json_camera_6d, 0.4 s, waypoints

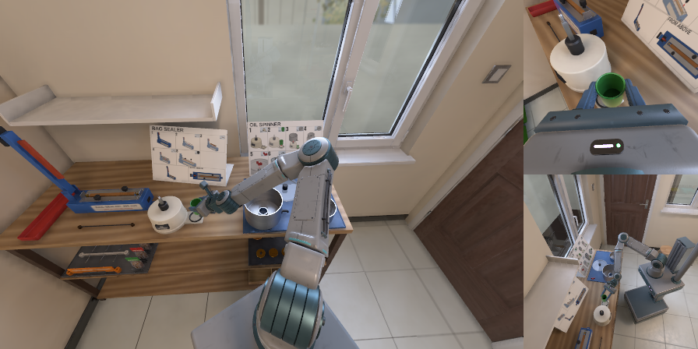R -287 130 854, -74 13 66, 47 -60 65, 50. Base. Head -31 43. Camera 1587, 0 -74 -68
{"arm": {"position": [-0.287, 0.130, 0.854], "rotation": [-0.483, -0.789, -0.381, 0.470, -0.600, 0.647], "gripper": 0.050}, "base": [0.000, 0.000, 0.000], "head": [-0.538, 0.743]}

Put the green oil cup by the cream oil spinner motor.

{"arm": {"position": [-0.302, 0.142, 0.855], "rotation": [-0.487, -0.782, -0.389, 0.453, -0.607, 0.653], "gripper": 0.045}, "base": [0.000, 0.000, 0.001], "head": [-0.534, 0.743]}
